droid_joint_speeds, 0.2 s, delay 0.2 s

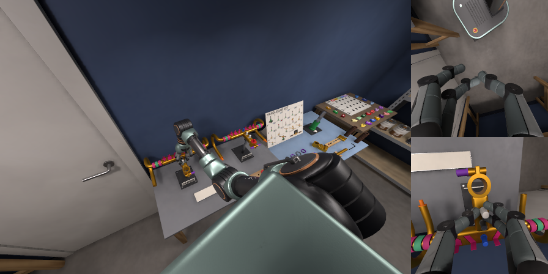R joints 26 2 79 11 -108 -74, 534 -219 1023, -7 15 -99, 24 96 13, 4, tips 0 -7 146, 12 15 149, -12 12 147. L joints -42 14 129 12 -87 -27, 193 268 943, -2 -2 -100, -81 58 0, 8, tips 0 6 144, 12 -33 146, -12 -5 145. Torso joints 932. Base. Head -38 47. Camera 116 -49 1693, 54 -42 -73, -61 -79 0

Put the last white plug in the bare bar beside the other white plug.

[-0.01, 0.00, -0.01, 0.00, 0.02, 0.00, 1.00, 0.000, 0.000, 0.000, 0.000, 0.000, 0.000, 0.000, 0.000, 0.000, 0.00, 0.00, 0.00, 0.00, 0.00, 0.00, 0.94, 0.000, 0.000, 0.000, 0.000, 0.000, 0.000, 0.000, 0.000, 0.000, 0.000, 0.000, 0.000, 0.00, 0.00, 0.00]
